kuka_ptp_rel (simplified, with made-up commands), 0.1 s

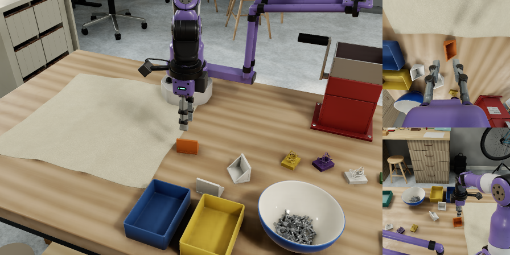R joints -22 8 118 0 54 -75, 253 103 96, 0 0 -100, -99 -12 0, 28. Camera 880 362 567, -75 -30 -59, -37 93 0

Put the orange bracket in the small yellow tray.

PTP_REL {A1 -0.34, A2 1.05, A3 0.13, A4 0.24, A5 -0.91, A6 -1.13}
